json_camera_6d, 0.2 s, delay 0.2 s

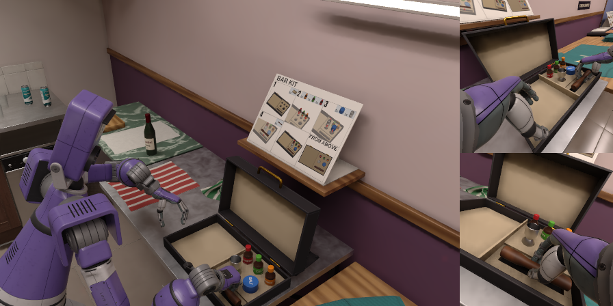R -18 451 1311, -7 71 70, 76 -41 49, 13, tips 15 31 125, 21 59 126, 4 58 125, -12 59 121. L -214 260 1461, 10 99 9, -98 11 -18, 60, tips 15 -9 125, 22 -84 126, 3 -84 125, -13 -85 122. Base. Camera 1077, 0 -88 -48
{"right": {"position": [-0.018, 0.451, 1.311], "rotation": [-0.641, -0.570, 0.514, 0.765, -0.414, 0.494], "gripper": 0.013, "thumb": [0.015, 0.031, 0.125], "index": [0.021, 0.059, 0.126], "middle": [0.004, 0.058, 0.125], "ring": [-0.012, 0.059, 0.121]}, "left": {"position": [-0.214, 0.260, 1.461], "rotation": [0.191, 0.068, -0.979, -0.977, 0.110, -0.183], "gripper": 0.060, "thumb": [0.015, -0.009, 0.125], "index": [0.022, -0.084, 0.126], "middle": [0.003, -0.084, 0.125], "ring": [-0.013, -0.085, 0.122]}, "base": [0.000, 0.000, 0.000]}

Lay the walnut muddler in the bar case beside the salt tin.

{"right": {"position": [-0.018, 0.455, 1.317], "rotation": [-0.634, -0.567, 0.526, 0.771, -0.413, 0.484], "gripper": 0.000, "thumb": [0.016, 0.053, 0.117], "index": [0.020, 0.044, 0.120], "middle": [0.004, 0.053, 0.123], "ring": [-0.012, 0.056, 0.120]}, "left": {"position": [-0.214, 0.260, 1.461], "rotation": [0.191, 0.068, -0.979, -0.977, 0.110, -0.183], "gripper": 0.060, "thumb": [0.015, -0.008, 0.125], "index": [0.021, -0.084, 0.126], "middle": [0.003, -0.084, 0.125], "ring": [-0.013, -0.085, 0.122]}, "base": [0.000, 0.000, 0.000]}
